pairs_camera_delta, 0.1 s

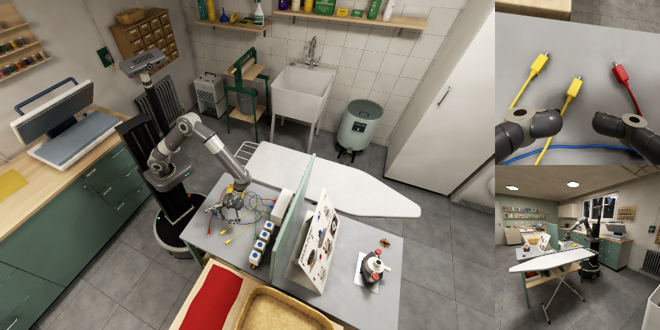R -119 315 1300, -34 89 29, -88 -41 23, 26, tips 0 -26 158, 30 124 157, 0 24 160, -30 125 156. Base. Camera 2134, -4 -66 -75

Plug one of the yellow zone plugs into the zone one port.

position x=-8 y=+13 z=+1 rotation rx=+0.1 ry=+2.0 rz=+1.6 grip=+1 thumb thumb_x=+0 thumb_y=+0 thumb_z=+0 index index_x=+0 index_y=+0 index_z=+0 middle middle_x=+0 middle_y=+0 middle_z=+0 ring ring_x=+0 ring_y=+1 ring_z=-1 | base forward=+0 left=+0 turn_left=+0.0
